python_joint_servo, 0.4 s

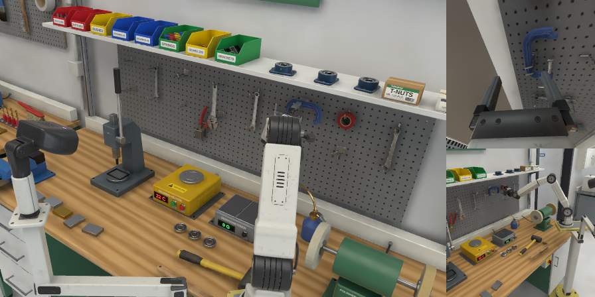R joints 17 25 99 37 -52 60, 681 -267 484, 69 -70 19, 14 -12 -98, 68. Camera -499 277 980, 87 -21 -46, -20 -98 6
arm.servo_j([0.296, 0.433, 1.726, 0.638, -0.909, 1.055])
arm.gripper.move(0.068)

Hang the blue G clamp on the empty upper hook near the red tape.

finish()
